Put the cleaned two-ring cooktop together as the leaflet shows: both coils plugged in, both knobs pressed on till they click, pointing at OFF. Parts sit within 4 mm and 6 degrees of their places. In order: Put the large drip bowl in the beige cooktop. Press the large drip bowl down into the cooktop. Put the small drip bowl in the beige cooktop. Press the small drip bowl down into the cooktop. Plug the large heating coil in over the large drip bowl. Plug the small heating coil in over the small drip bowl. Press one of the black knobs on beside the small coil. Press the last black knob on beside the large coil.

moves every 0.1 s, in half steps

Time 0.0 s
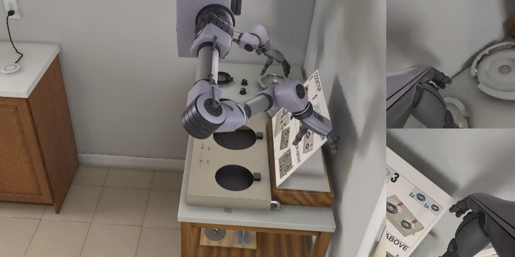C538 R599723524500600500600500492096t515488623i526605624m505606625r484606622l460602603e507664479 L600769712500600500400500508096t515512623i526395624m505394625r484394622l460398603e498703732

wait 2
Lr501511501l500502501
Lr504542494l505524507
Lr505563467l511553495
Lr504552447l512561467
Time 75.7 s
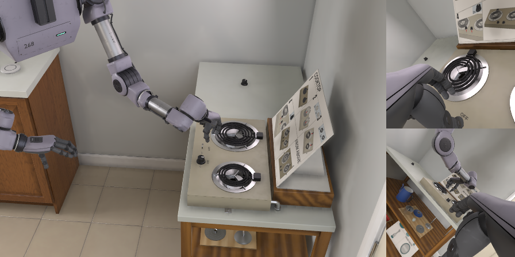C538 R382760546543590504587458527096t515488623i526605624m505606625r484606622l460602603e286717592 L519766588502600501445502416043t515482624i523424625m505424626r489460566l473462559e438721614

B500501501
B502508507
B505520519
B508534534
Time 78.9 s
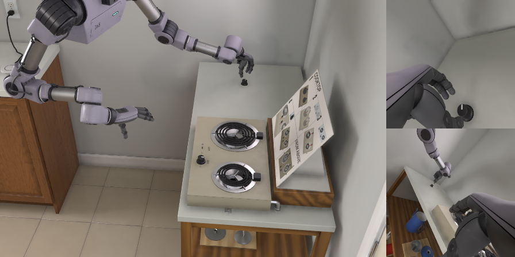C538 R446760594538590520571458557096t515488623i526605624m505606625r484606622l460602603e339717602 L568784738500600500434500425043t515482624i523424625m505424626r489460566l473462559e471719720

hold
hold
L498500499
hold
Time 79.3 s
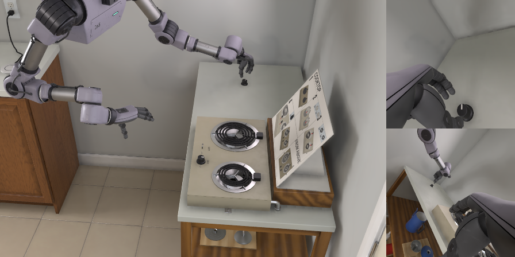C538 R446760594538590520571458557096t515488623i526605624m505606625r484606622l460602603e339717602 L568784738500600500434500425043t515482624i523424625m505424626r489460566l473462559e471719720

L501512498
L501534498501500498500
L500550497t500497500i500503500m500504500
L500552497t500495500i500505500m500505500
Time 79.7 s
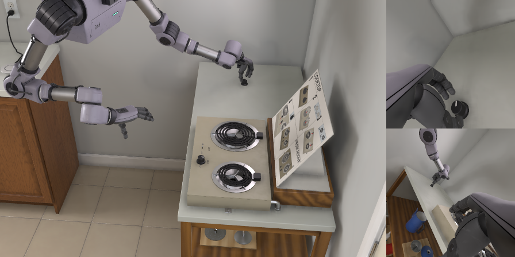C538 R446760594538590520571458557096t515488623i526605624m505606625r484606622l460602603e339717602 L568791738500600500434500425040t515481624i523426625m505426626r489460566l473462559e473719717

L501540498m500505500
L500518500t500496500i500505500m500506500
Lt500497500i500505500m500505500
Lt500497500i500505500m500506500
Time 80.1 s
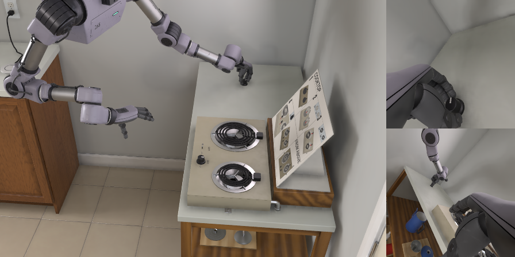C538 R446760594538590520571458557096t515488623i526605624m505606625r484606622l460602603e339717602 L568795738500600500434500425029t515476624i522432625m505433626r489460566l473462559e475719714

Lt500497500i500505500m500506500
Lt500496500i500505500m500506500
Lt500496500i500505500m500506500
L500502500t500501500i500505500m500501499
Lt500494499i500503499m500504498
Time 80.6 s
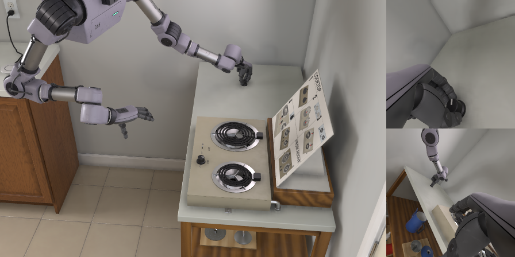C538 R446760594538590520571458557096t515488623i526605624m505606625r484606622l460602603e339717602 L568795738500600500434501425022t515475625i522438626m505439626r489460566l473462559e475719714

Lt502480494i499508497m500509495r500500498l500500498
Lt503468488i499513494m500514493r500500497
Lt503475491i499511496m500511495l500500497
Lm500512495r500500497
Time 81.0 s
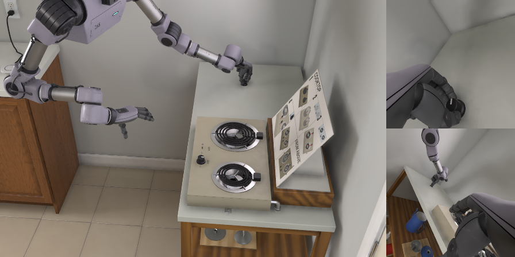C538 R446760594538590520571458557096t515488623i526605624m505606625r484606622l460602603e339717602 L568795738500600500434501425019t515472624i522438625m505439625r489460564l473462557e475719714

L500482497t503475491i499513496m500514494r500500497l500500498
L499452494t503471490i499514495m500515493l500500498
L493428475502498501500t503477493i499513496m500513494r500500497l500500498
L486420442504498501500t503474491i499514495m500515493l500500498
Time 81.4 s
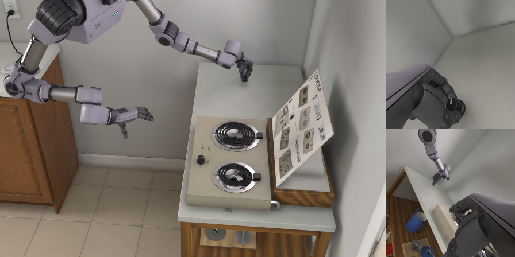C538 R446760595538590520571458557096t515488623i526605624m505606625r484606622l460602603e339717602 L568786736500600501435501424018t515472624i522438625m505439625r489460560l473462555e471720717

L480424413504496501500t504470489i499516494m500517492r500499497l500499498
L477428403504496501500t504467486i499517493m500518491l500499498
L478434409504496501500r500499498l500499498
L479440417r500499498l500499498
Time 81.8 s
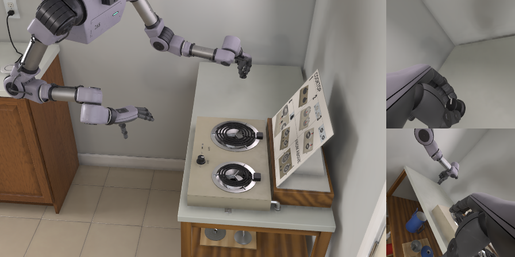C538 R446760594538590520571458557096t515488623i526605624m505606625r484606622l460602603e339717602 L563771718501600504437504423018t514471624i522438625m505439626r488459557l473461552e466724710

L486458442502498501500
L494478471
hold
Lt504475491i499514495m500515493r500499499l500499499
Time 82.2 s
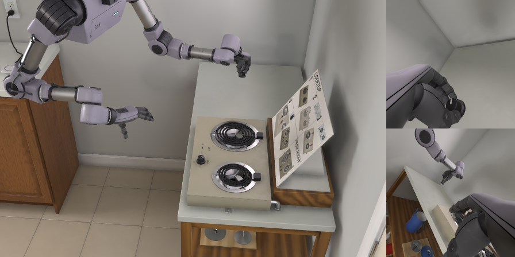C538 R446760594538590520571458557096t515488623i526605624m505606625r484606622l460602603e339717602 L561766710500600505437504422018t514471624i522438625m505439626r488458556l472460551e465725705

Lt504477493i499512496m500513494
Lr500499500
hold
L498500499
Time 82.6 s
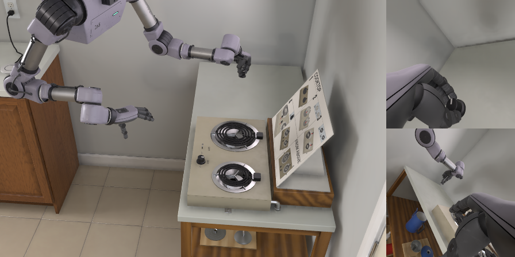C538 R446760594538590520571458557096t515488623i526605624m505606625r484606622l460602603e339717602 L561766710500600505437504422019t515472624i522438625m505439625r488457555l472460550e465725705

hold
hold
hold
B500499499
B497494492
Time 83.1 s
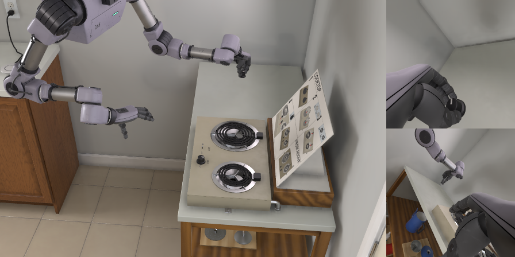C538 R446760594538590520571458556096t515488623i526605624m505606625r484606622l460602603e339717602 L561766710500600505437504422019t515472624i522438625m505439625r488457556l472460550e465725705

B492486479
B486476464
B481466451
B476459440
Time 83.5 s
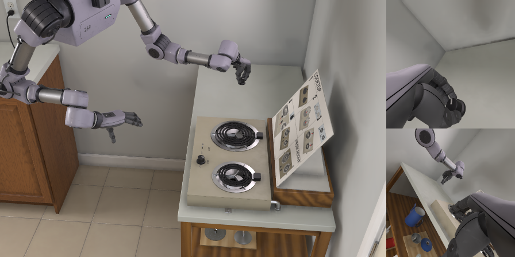C538 R433760585540590516576458550096t515488623i526605624m505606625r484606622l460602603e327717602 L558766689501600505430504429019t515472624i522438625m505439625r488457556l472460550e462725693

B472454432
B469451426
B469449423
L498500499 B470451425
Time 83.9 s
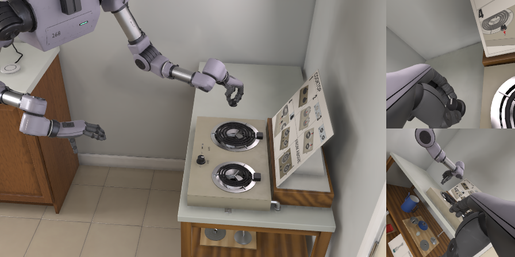C538 R399760567542590508584458533096t515488623i526605624m505606625r484606622l460602603e300717606 L543766643501600505417504444019t515472624i522438625m505439625r488457556l472460550e450725667

B472454430
B475460440
Lt503475491i499513495m500513494l500500501 B480467452
Lt503476492i499512496 B486476465
